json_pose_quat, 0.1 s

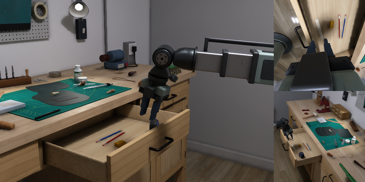R 467 -539 146, 8 -26 -96, 30 -91 27, 31. Camera 1133 277 497, -58 -77 -25, -80 60 0
{"arm": {"position": [0.467, -0.539, 0.146], "rotation": [0.135, 0.978, 0.157, 0.021], "gripper": 0.031}}

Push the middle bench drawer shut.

{"arm": {"position": [0.451, -0.491, 0.132], "rotation": [0.147, 0.976, 0.157, 0.021]}}
